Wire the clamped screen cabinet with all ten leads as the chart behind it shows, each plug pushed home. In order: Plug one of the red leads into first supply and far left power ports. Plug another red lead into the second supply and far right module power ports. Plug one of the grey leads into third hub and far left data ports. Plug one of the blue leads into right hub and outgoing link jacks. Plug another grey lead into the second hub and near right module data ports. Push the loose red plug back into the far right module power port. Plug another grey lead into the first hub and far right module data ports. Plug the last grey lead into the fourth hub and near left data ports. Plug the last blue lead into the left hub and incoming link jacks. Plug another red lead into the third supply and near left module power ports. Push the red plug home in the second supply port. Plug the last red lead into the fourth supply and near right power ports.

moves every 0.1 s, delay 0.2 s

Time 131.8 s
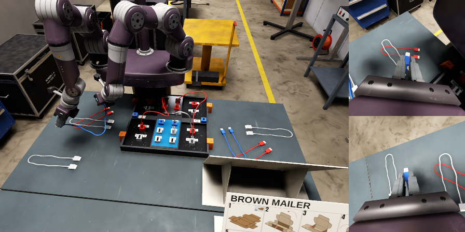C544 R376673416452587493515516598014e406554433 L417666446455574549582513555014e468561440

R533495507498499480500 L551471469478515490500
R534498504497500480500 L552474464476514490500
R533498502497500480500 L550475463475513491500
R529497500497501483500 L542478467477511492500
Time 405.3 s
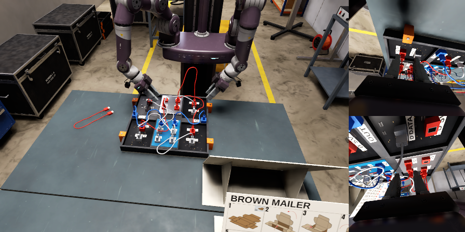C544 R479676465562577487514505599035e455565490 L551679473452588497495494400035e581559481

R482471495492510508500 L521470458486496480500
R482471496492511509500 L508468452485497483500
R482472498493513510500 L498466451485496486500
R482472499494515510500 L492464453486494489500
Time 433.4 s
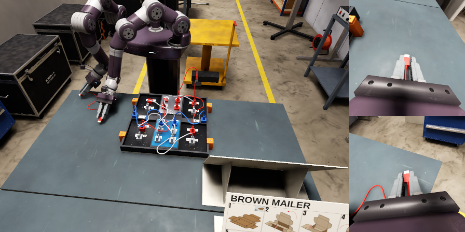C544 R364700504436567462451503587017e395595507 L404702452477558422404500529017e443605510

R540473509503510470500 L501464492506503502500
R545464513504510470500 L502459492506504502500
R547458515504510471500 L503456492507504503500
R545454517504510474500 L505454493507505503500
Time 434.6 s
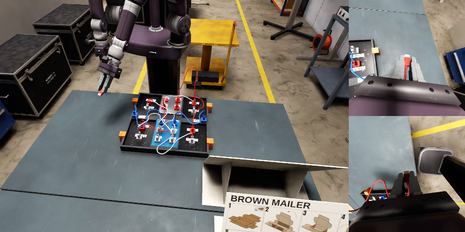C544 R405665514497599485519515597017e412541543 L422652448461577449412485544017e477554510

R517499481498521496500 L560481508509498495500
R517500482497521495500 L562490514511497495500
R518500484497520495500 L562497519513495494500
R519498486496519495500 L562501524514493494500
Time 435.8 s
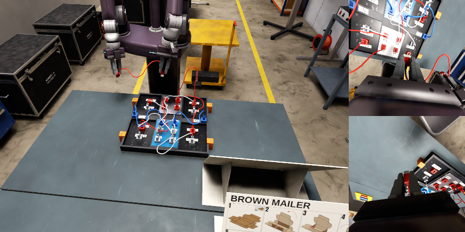C544 R427659491504594466582517555017e421543544 L491645476477597495404477482017e506534522

R528486474488492493500e506496490 L511515520519471506500e505503488
R531490476489488493500e506499484 L505515514517471508500
R529498480491486494500e503501490 L502516507515470509500e515511470
R528510485495482494500e501506495 L501520499512470509500e518513465
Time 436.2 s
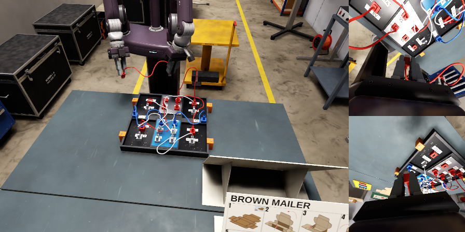C544 R439654481516587453578519560017e424542540 L496651485467594510424480438017e510538514

R528524492499478494500e504517457 L501525495511469509500e511510481
R529537500502474494500e503508462 L498531494511471508500e521527465
R530547505504471493500e503537442 L495537495511474507500e514516473
R530551509505469491500e501523460 L492542495510479506500e516538460
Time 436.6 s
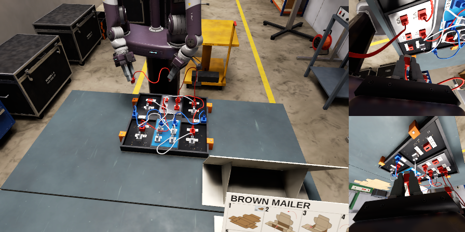C544 R451663477537584459557514581017e425550527 L496662483450586508462487408017e518546500

R528550512505469490500e500551447 L489542495508482505500e510524472
R521542513504473491500 L490535497505487502500e504535473
R514531513503480492500 L492526498503492501500e502526479
R507518510502488495500 L495516500501496500500e500516487
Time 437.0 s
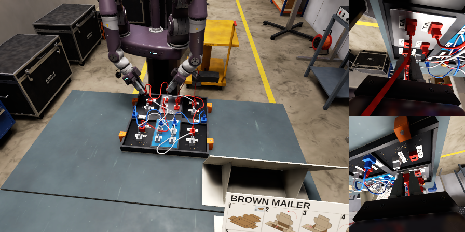C544 R464683481559580487519502598017e427569505 L492679481443582505488498401017e523562486

R503509507501494497500 L497507501500498500500
R500502503500497499500 L498501501500499500500
hold
hold
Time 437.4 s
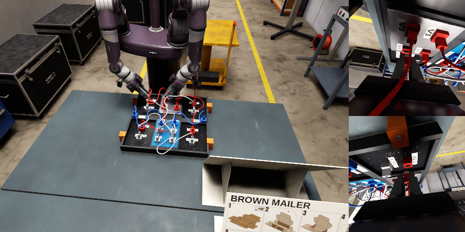C544 R466688484564577496507500600017e426576501 L491684480443582504493500400017e523567482

hold
hold
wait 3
R499499502 L499499502
hold
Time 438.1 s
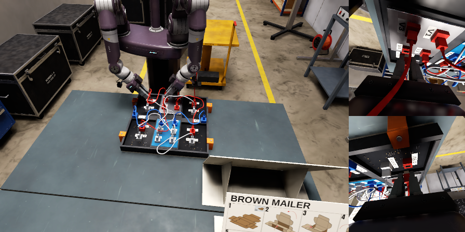C544 R465688484564577496507500600017e426576501 L490684480443582504493500400017e523567482

hold
R499500501
L499499501
hold
R500501502 L499500502500501500500
R500503504500501500500 L499502503500502500500
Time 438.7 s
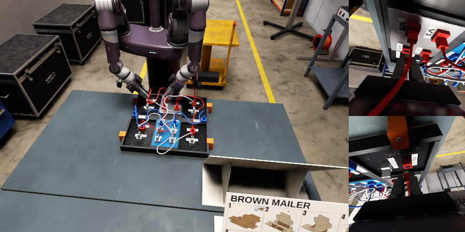C544 R465688484564577496507500600017e426576501 L490684480443582504493500400017e523567482

R500504504500502499500 L499503503
R500504504 L499502503501502500500
R500504503 L499503502
R500504502 L499504501
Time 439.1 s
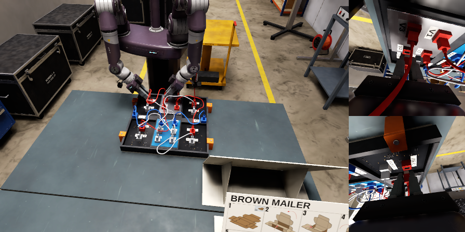C544 R466690485565576495509499600017e426578501 L490685481443582506490501400017e523568481

R500504502 L500503501
R500503502 L500502502
R499503501 L499503502
R500504500 L499504501
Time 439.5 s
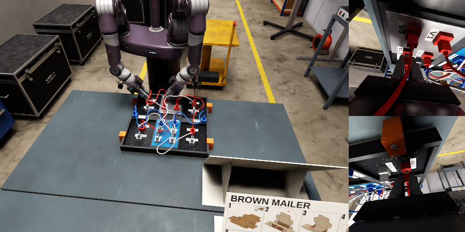C544 R466692485564576495509499600017e426579500 L490687481443582507490501401017e523570480

R500503500 L499504501
hold
hold
hold
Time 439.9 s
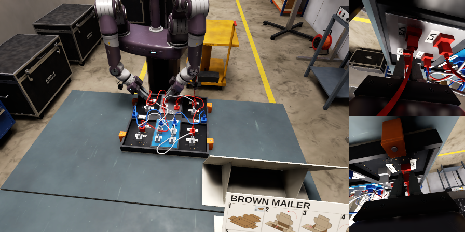C544 R466693485565576495509499600017e426580500 L490688481442581507490501401017e523571480

hold
R500503501
R500504501 L499503501
R500505500 L499504501
R500505500 L499505501
R500506500 L499505501
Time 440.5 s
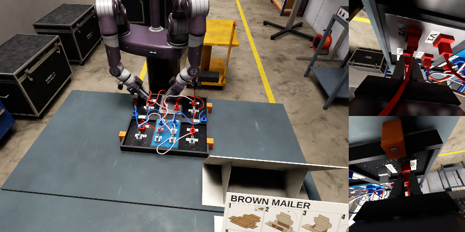C544 R466693485565576495509499600017e426581500 L490688481442581507490501401017e523571480

R500507500 L499506501
R500508500 L499507501
R500506500 L499506501
L499504501
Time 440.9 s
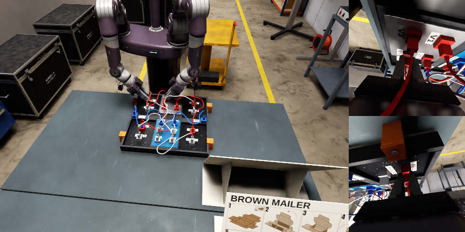C544 R466694485565576495509499600017e426582499 L490689481442581506490501401017e524573479

hold
hold
hold
hold
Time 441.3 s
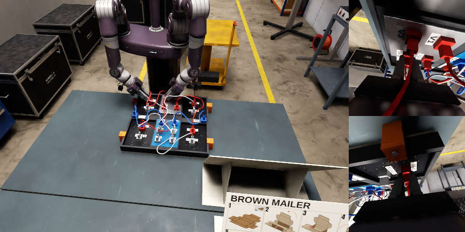C544 R466694485566575495509499600017e426582499 L490689481442581506490500401017e524573479

R500502501500500501500 L499501501500500499500
R500500501499500500513 L499499502500500499513
R500499501 L499498502
hold
R499498502
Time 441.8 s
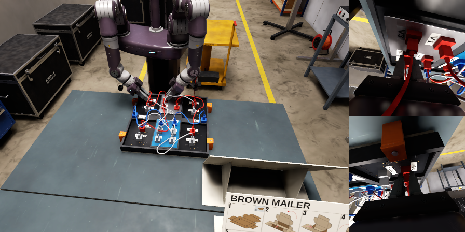C544 R466694485566575494509500600030e426582499 L490689481442581506490501401017e524572480

hold
hold
hold
hold
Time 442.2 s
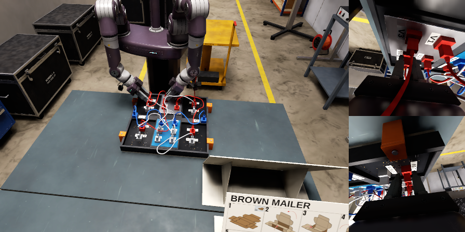C544 R466694485566575494509500600030e426582499 L490689481443582506490501401030e523572480

R499499501 L500498500
R495494501 L503493500
R491487502 L507486501
R487481503 L510480501
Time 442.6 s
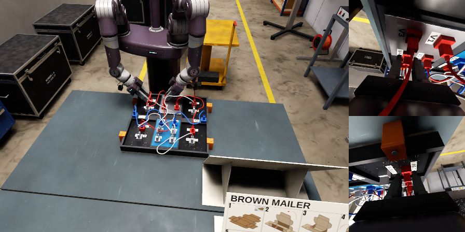C544 R465693485566575494509500600030e425581500 L491688481443582506490500401030e524571480

R486477502500500500527 L510477500499500501527
R489473499499501499500 L505474499499499505500
R492468495498500497500 L501469498499499510500
R491461493497500496500 L500458499499500515500
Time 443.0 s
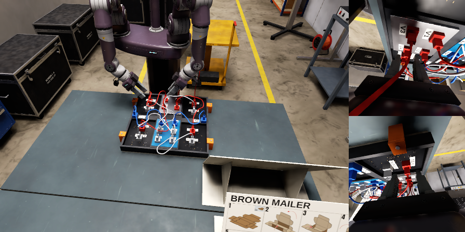C544 R460684485566575493510501600057e420572503 L495678481440580505491499400057e527562485

R489456493496501497500 L500449501499501518500
R486458494496501498500 L502443505500503518500
R485465496498501499500 L506444508501504517500
R486470496498501499500 L518456507501504511500
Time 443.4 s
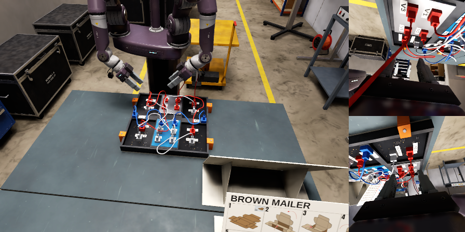C544 R455667482569572488511506599057e416559511 L495658480424565504490495401057e531553494

R487474494498501500500 L531473502501503504500
R491481494498501500500 L543490492498500496500
R494489496498501500500 L550503484495496490500
R496492496 L554507481494494487500
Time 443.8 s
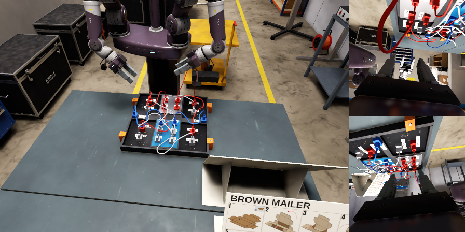C544 R450656479569571485513508599057e412552517 L508645480420560506488494401057e536548501

R496493497499501500500 L553506482494494486500
R497494498 L541504488495495488500
R498496499499500500500 L528502493497496492500
L514501497498498496500
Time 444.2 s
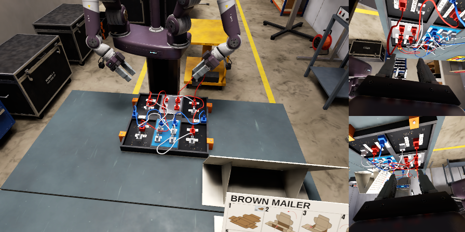C544 R449653478568571483514510599057e412550519 L529648473432573495495488401057e541548504

R499499501
hold
hold
hold
